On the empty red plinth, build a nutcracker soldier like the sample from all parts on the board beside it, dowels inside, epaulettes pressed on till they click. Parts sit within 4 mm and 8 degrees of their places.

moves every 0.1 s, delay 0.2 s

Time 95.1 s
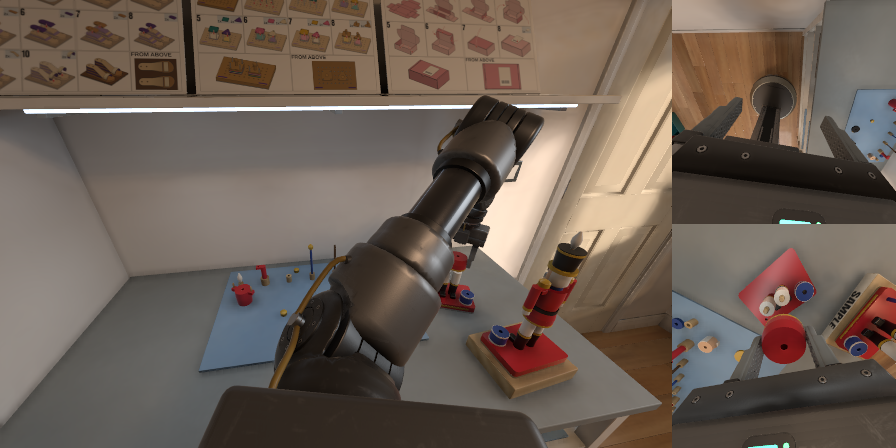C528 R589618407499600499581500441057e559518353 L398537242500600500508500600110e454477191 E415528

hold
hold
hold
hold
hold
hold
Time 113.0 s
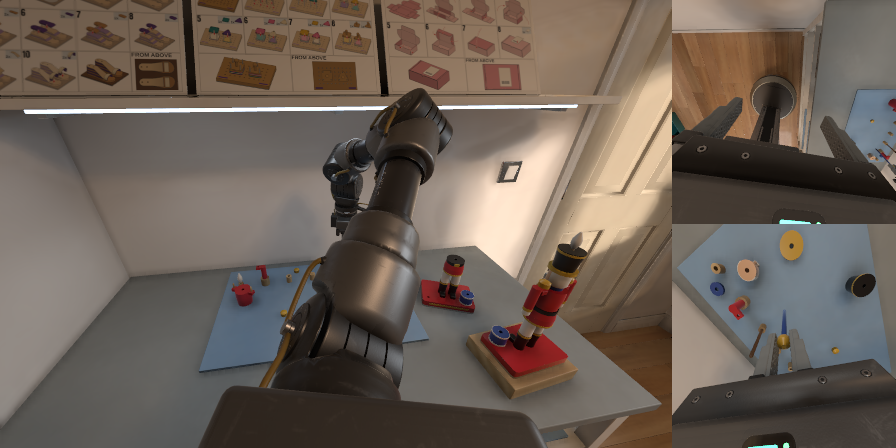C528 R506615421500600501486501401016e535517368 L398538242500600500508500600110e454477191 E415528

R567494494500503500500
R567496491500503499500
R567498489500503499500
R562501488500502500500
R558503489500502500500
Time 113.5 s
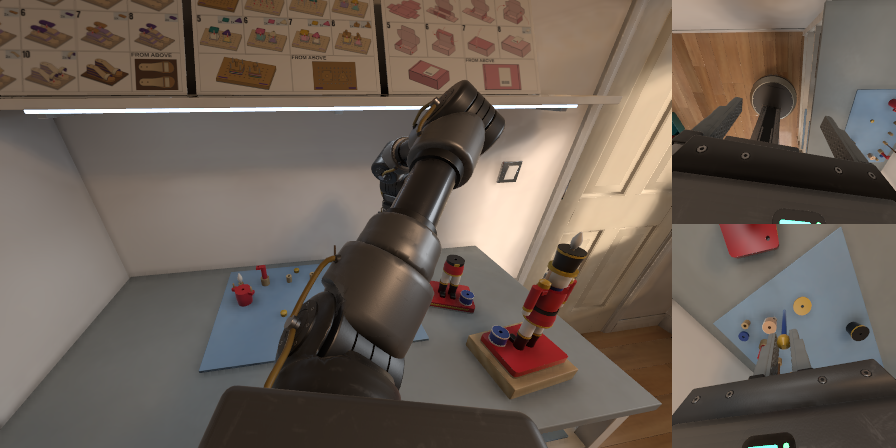C528 R540613417500600500481500402016e549514359 L398538242500600500508500600110e454477191 E415528

R550506490
R539509492500501499500
R524512495500501499500
R510513498
R502510499
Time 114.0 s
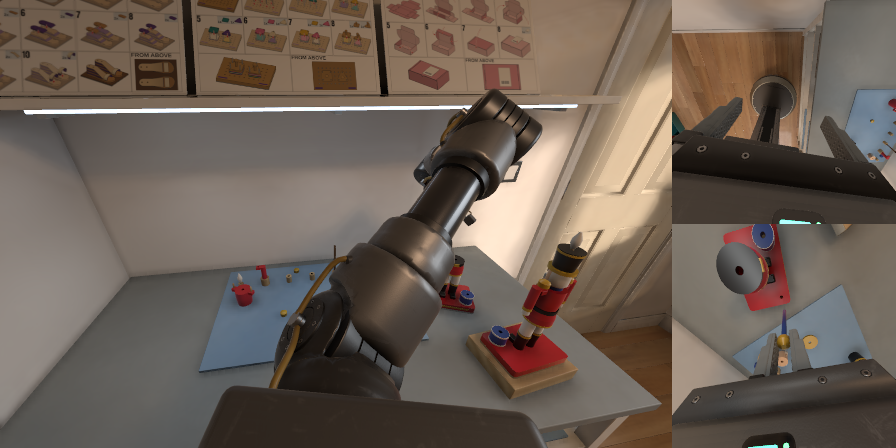C528 R571615412500600500478500403016e558518353 L398538242500600500508500600110e454477191 E415528

R500506500
hold
hold
hold
hold
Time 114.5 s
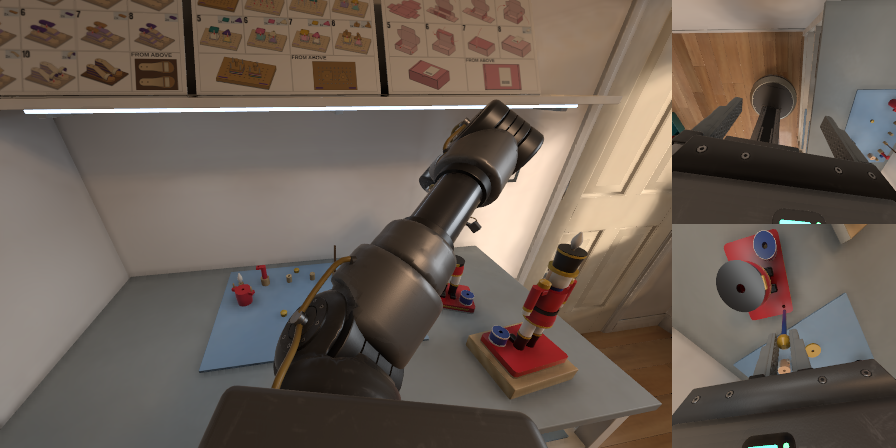C528 R574620411500600500477500403016e560521354 L398538242500600500508500600110e454477191 E415528

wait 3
R503501498501500501500
R507503497
R506506497
R503508499
R500508500
R499508500
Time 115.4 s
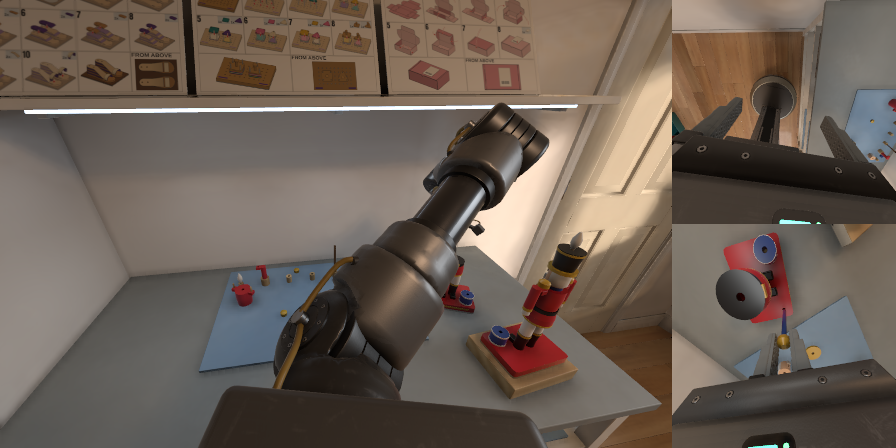C528 R575621410499600501477501403016e561522353 L398538242500600500508500600110e454477191 E415528

hold
hold
hold
hold
hold
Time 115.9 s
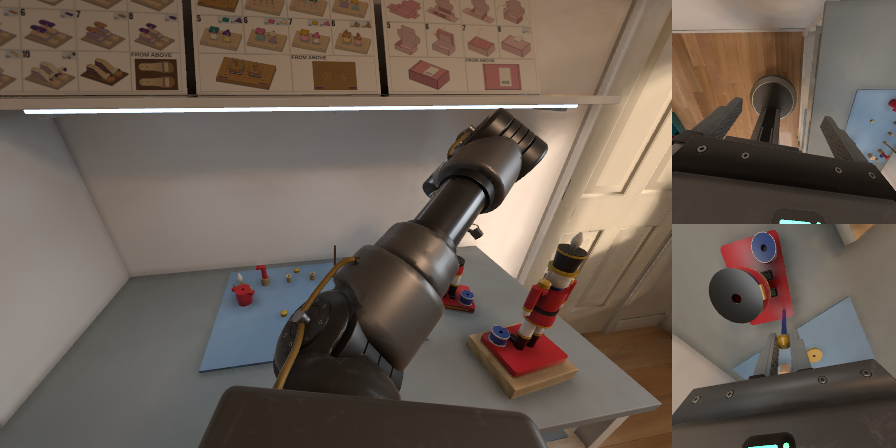C528 R575624410499600501477501403016e562523353 L398538242500600500508500600110e454477191 E415528

R501507500
R501513500500500499512
R501512500
hold
R500500500
R500497500
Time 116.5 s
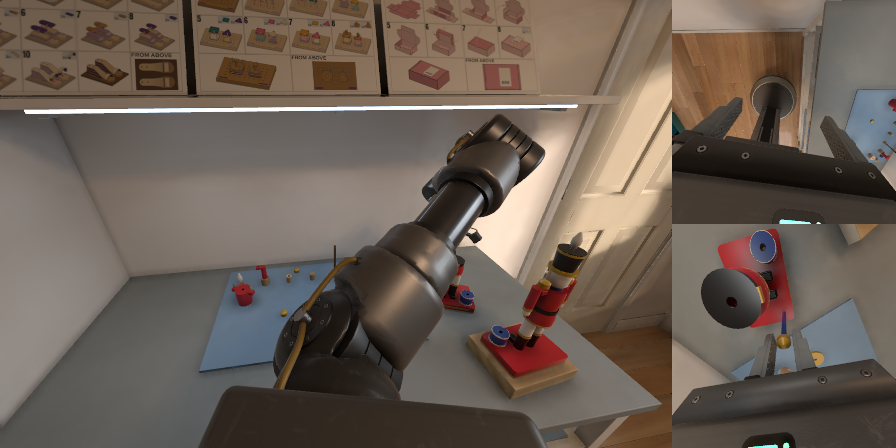C528 R575627410500600501477501403023e562526354 L398538242500600500508500600110e454477191 E415528

R500491499
R500483499499500501500
R497475501499499500500
R492472504500498499500
R479477511500496498500
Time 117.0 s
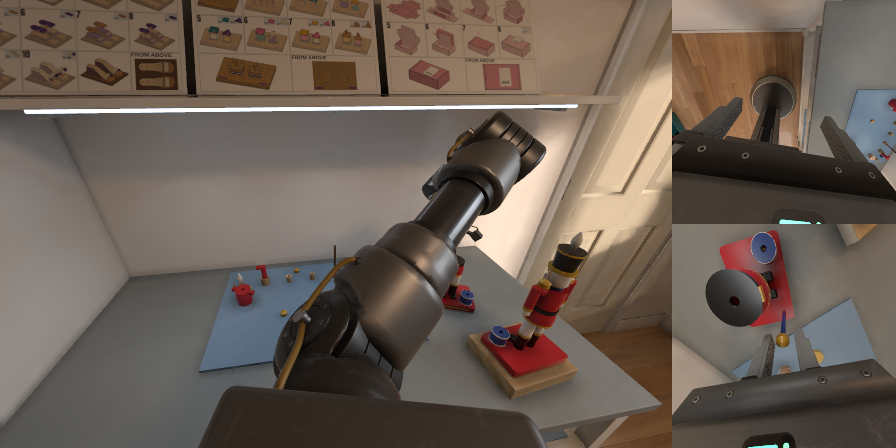C528 R575624410500600500477500403028e562524354 L398538242500600500508500600110e454477191 E415528

R465485518499493497497
R451494523499489495500
R444498524500486494500
R440501522500484493500
R439502520500483492500
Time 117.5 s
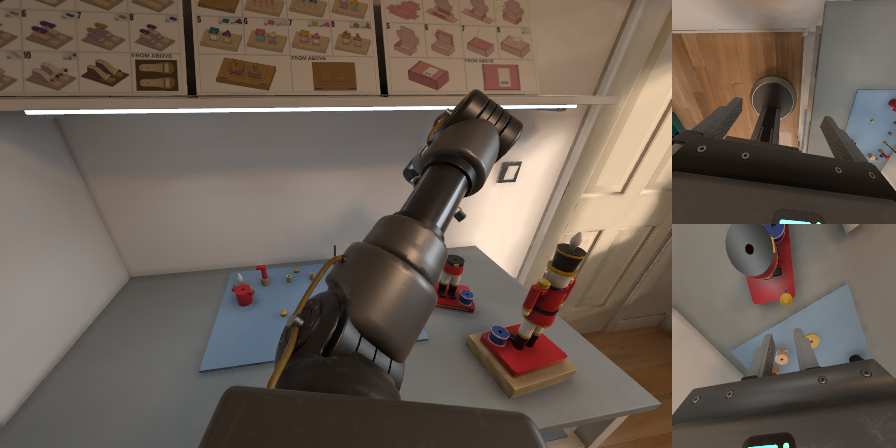C528 R563615417504600500486500401025e551517359 L398538242500600500508500600110e454477191 E415528

R438502522501482491500
R438501526502482491500
R439499527502483492497
R440497526501484493500
R442496524501486494500
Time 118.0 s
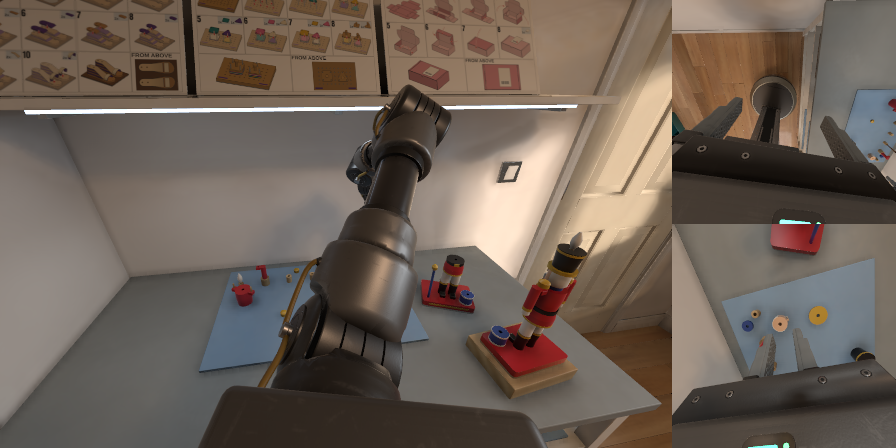C528 R535615427517598503513501401025e529516371 L398538242500600500508500600110e454477191 E415528

R446497521502489495500
R453501517502492496500
R462505513501494497500e465512507
R477510508501496499500e478510505
R490512504
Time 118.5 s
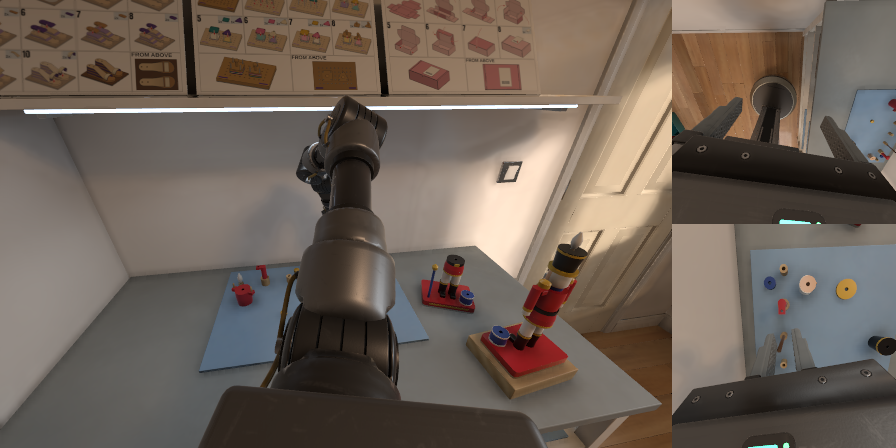C528 R506614439527596511537500407022e505520378 L398538242500600500508500600110e455477191 E415528

R498510501
R500505500
R500502499
hold
hold
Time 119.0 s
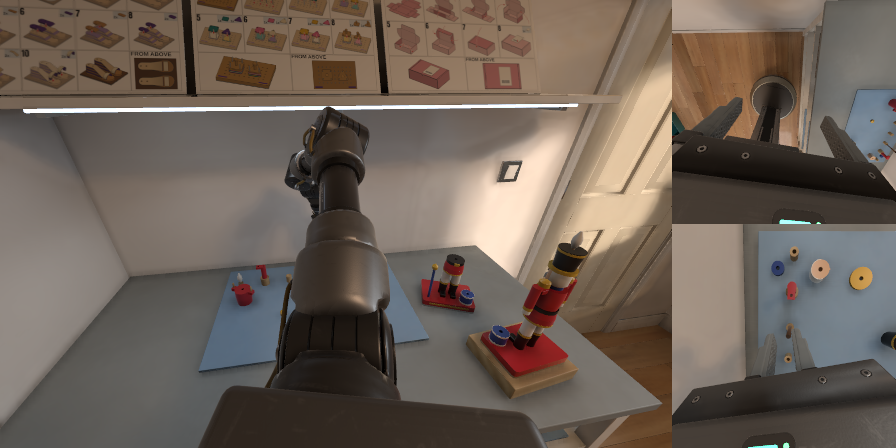C528 R498619442528595513541500409022e499524380 L398537242500600500508500600110e455477191 E415528

hold
hold
R502501498500500499500
R503504497
R503513497
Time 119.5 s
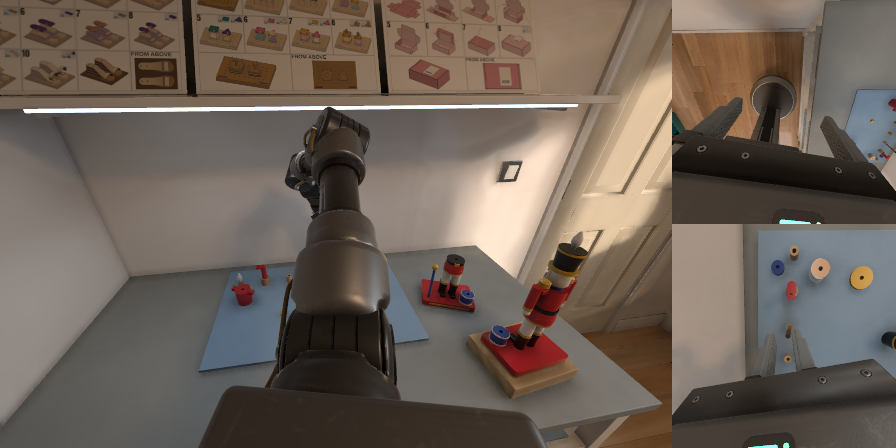C528 R498619442528595513541500409022e499524380 L398537242500600500508500600110e454477191 E415528

R501520499
R501522500
R500517501500500500477
R500510499
hold
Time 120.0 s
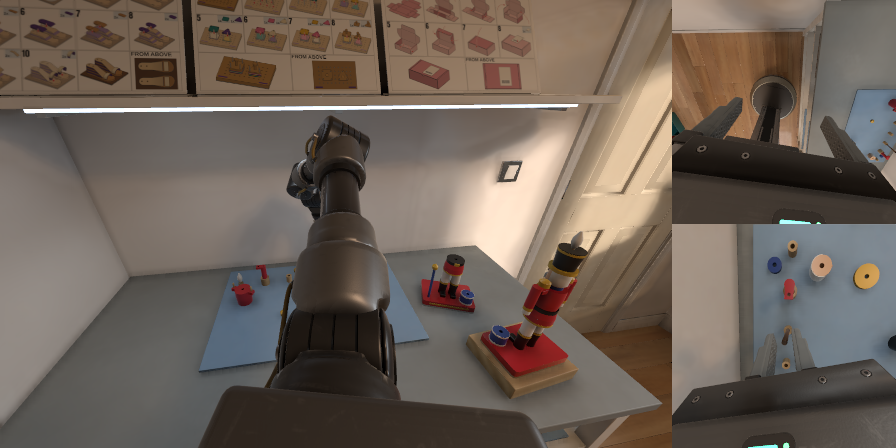C528 R499627441529595513541500409022e500528381 L398537242500600500508500600110e455477191 E415528

R500500499
R500499500
R500492500
R500484500
R500475499
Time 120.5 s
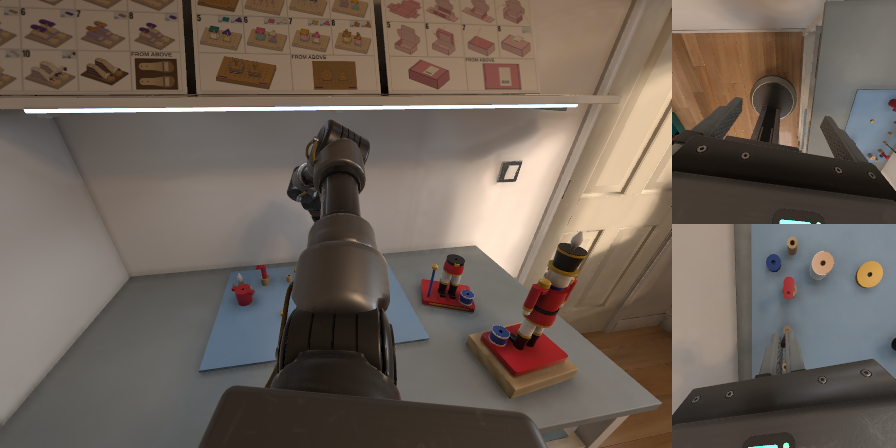C528 R499628441529595513541500409006e500530382 L398537242500600500508500600110e455477191 E415528

R503472496
R515476487
R529486477499501500500
R542495468498501501500
R549499462497502501500
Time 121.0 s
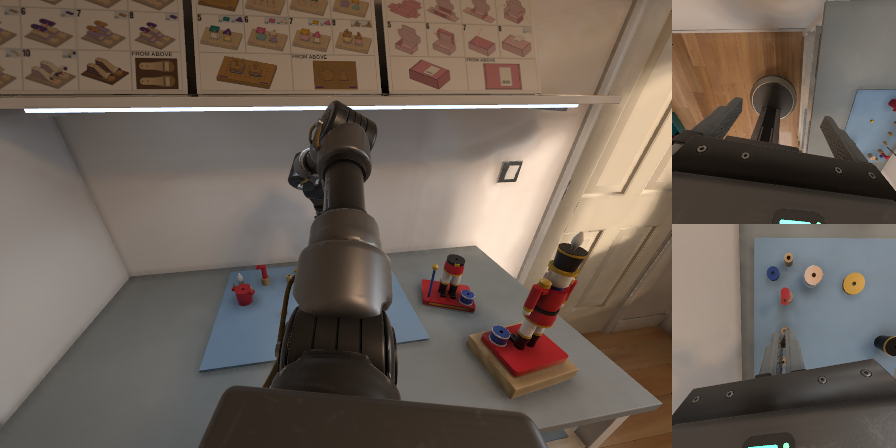C528 R502617438529595513541500409006e503522379 L398537242500600500508500600110e455477191 E415528

R553500459496502501500
R556499458495502501500
R558494459495502501500
R560489461496502501500
R560484466497502501500
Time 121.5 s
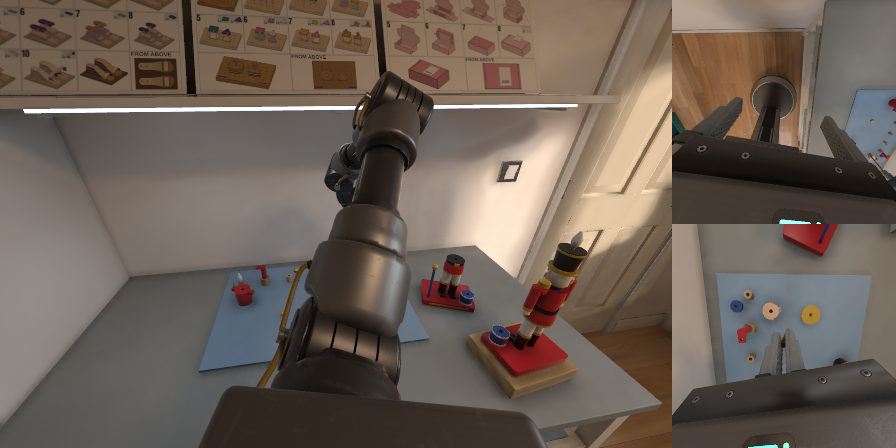C528 R528617419527596507539496408006e523511369 L398537242500600500508500600110e455477191 E415528

R558480470498503500500
R553477476500503500500
R547477481501502499500
R540478486501502499500e510485478
R537479490501502499500e486480488
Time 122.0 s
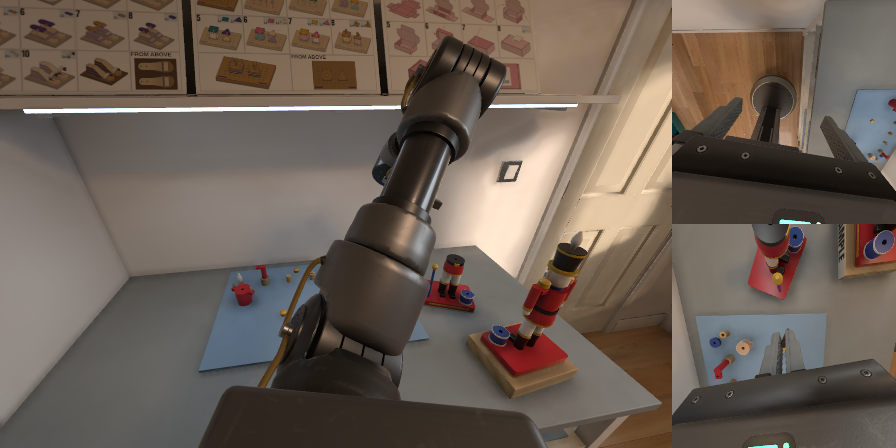C528 R554609405526597503535493407006e540501354 L398537242500600500508500600110e454477191 E415528

R537478494502502499500e469478496
R539475496503502498500e467482499
R542470500504502498500e479488499
R544467505503502499500e492495499
R540465517503501499500e501502503
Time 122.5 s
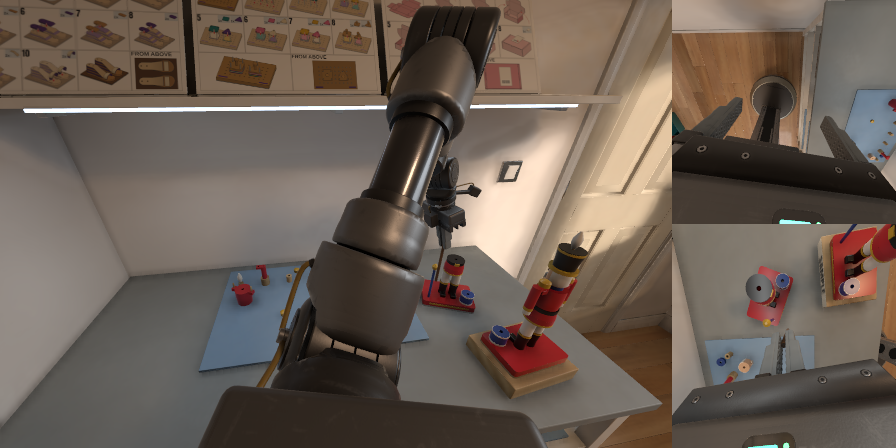C528 R576596400528596505531496405006e534492348 L398537242500600500508500600110e455477191 E415528

R531469527503501499500
R518481533502501499500
R508494532501501499500
R502506522
R500512509
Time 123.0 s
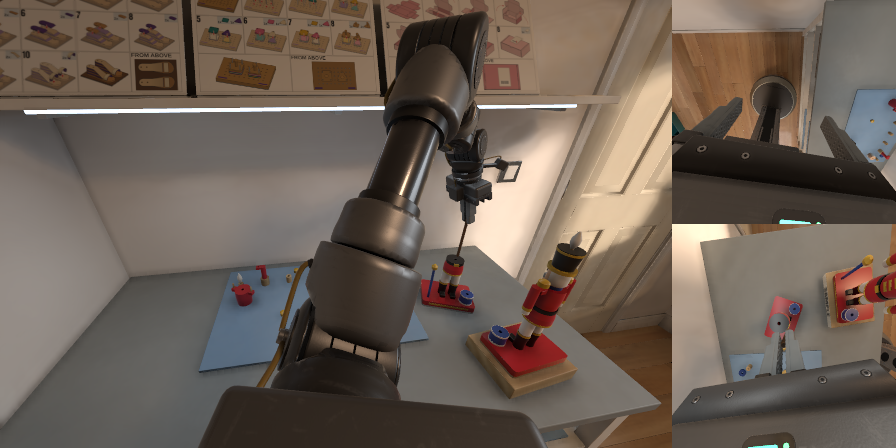C528 R591583411529595509529500404006e533494350 L398537242500600500508500600110e454477191 E415528

R500511501
R500506499
R500502499
hold
hold
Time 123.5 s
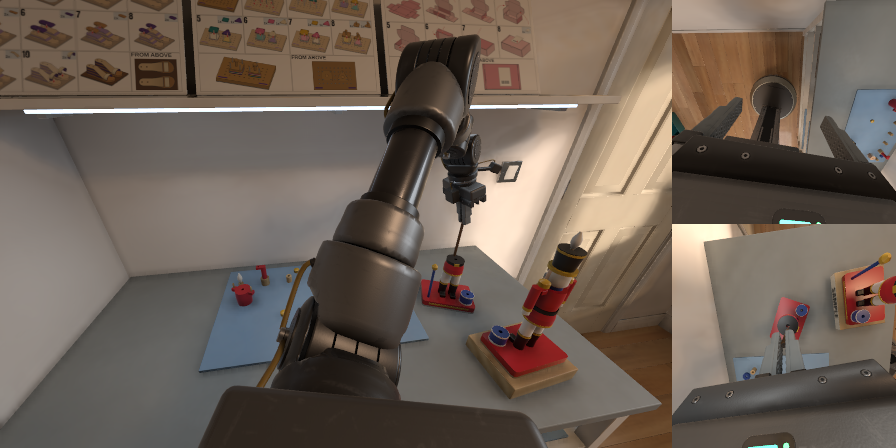C528 R592587415530595509529500404006e535499355 L398537242500600500508500600110e454477191 E415528

hold
hold
hold
hold
hold
